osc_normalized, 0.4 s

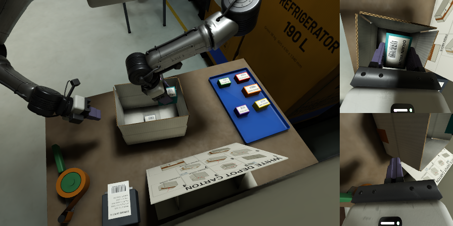R 414 -237 186, 9 66 -74, 10 74 67, 0. L 433 29 228, 6 47 -88, 99 -13 0, 50. Base. Camera 820 -102 808, -46 18 -87, 33 94 2

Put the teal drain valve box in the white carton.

[0.000, 0.000, 0.000, 0.000, 0.000, 0.000, 1.00, 0.010, -0.004, -0.499, 0.000, 0.000, 0.000, 0.20, 0.000, 0.000, 0.000]
